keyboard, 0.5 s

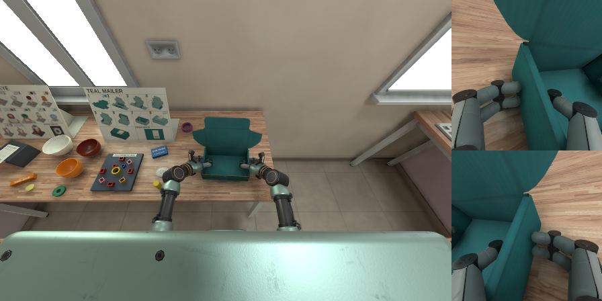R 111 713 392, -41 60 69, 91 30 28, 18, tips 0 -20 129, 12 15 130, -12 15 130. L -103 714 402, 46 59 66, 89 -29 -36, 14, tips 0 15 128, 12 -16 128, -12 -16 129. Base. Head 0 57. Camera 739, 0 84 54, 100 0 0

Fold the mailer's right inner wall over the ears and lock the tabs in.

R> d1 r19 w2 x17 thumb 0 9 -4 index 0 -9 -3 middle 0 -8 -2 L> f1 w1 x14
